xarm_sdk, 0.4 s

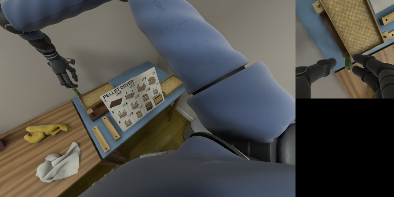R 750 280 1014, 0 -1 -100, -98 17 0, 36, tips 0 -30 176, 15 28 178, -15 28 178. Base. Camera 128 -25 1477, 57 -20 -80, -33 -94 0
arm.set_servo_cartesian([749.5, 280.3, 1013.6, 179.9, -0.9, -100.0])
arm.set_gripper_position(201)
arm.move_thumb(0.0, -30.3, 176.1)
arm.move_index(15.2, 28.3, 177.7)
arm.move_middle(-15.2, 28.4, 177.8)
base.move(0.0, 0.0, 0.0)

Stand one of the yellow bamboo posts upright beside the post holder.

arm.set_servo_cartesian([752.7, 251.8, 1008.8, 181.3, 1.0, -116.9])
arm.set_gripper_position(206)
arm.move_thumb(0.0, -30.7, 176.1)
arm.move_index(15.2, 28.1, 177.7)
arm.move_middle(-15.2, 28.8, 177.9)
base.move(0.0, 0.1, 0.0)
